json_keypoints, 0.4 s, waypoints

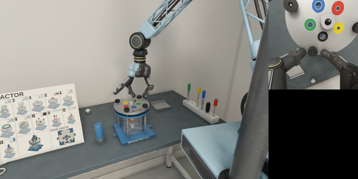R 519 314 187, 2 4 -100, 37 93 5, 35, tips 0 -30 176, 30 123 159, 0 29 178, -30 124 158. Base. Camera -278 473 535, 92 -15 -37, -18 -98 -4
{"arm": {"points": [517.3, 308.3, 306.6, 509.1, 288.0, 185.5, 529.7, 339.2, 188.1], "thumb": [0.0, -29.9, 175.7], "index": [30.3, 122.7, 158.8], "middle": [0.0, 28.7, 177.9], "ring": [-30.3, 123.6, 158.1]}, "base": [0.0, 0.0, 0.000]}

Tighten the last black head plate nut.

{"arm": {"points": [516.8, 308.1, 305.6, 511.0, 292.6, 184.6, 527.8, 334.7, 187.0], "thumb": [0.0, -25.8, 175.6], "index": [30.3, 125.0, 156.6], "middle": [0.0, 22.6, 177.9], "ring": [-30.3, 124.5, 157.3]}, "base": [-0.1, 0.0, 0.000]}
